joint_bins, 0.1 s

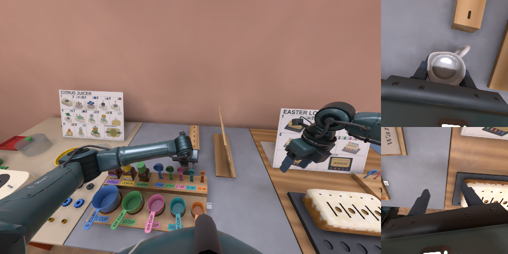R joints 103 68 -107 110 -87 84 24, 417 -328 185, -1 0 -100, 30 -95 0, 71. L joints 60 24 -82 94 -139 80 71, 509 65 44, 38 1 -92, 1 -100 0, 55. Torso joints 487. Base. Head 5 38. Camera 115 8 568, 79 7 -61, 9 -100 0

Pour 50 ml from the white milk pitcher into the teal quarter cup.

128 128 128 128 128 128 128 164 129 128 129 129 129 129 128 105 128 128 128 128 128 128
